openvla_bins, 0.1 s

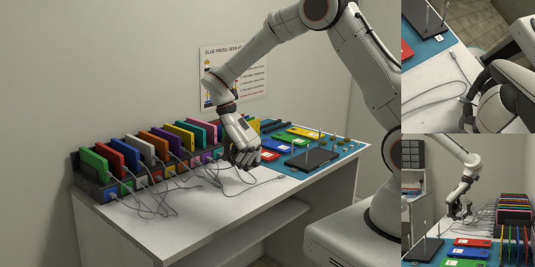R 115 113 1232, -23 86 45, 82 42 -39, 0, tips 24 52 154, 26 80 156, 9 64 89, -14 60 80, -31 60 72. Base. Camera 572, -2 -94 -34

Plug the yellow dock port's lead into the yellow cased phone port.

126 125 127 134 116 131 1 128 128 128 128 128 128 128 128 128 128 128 128 128 128 128 128 128 128
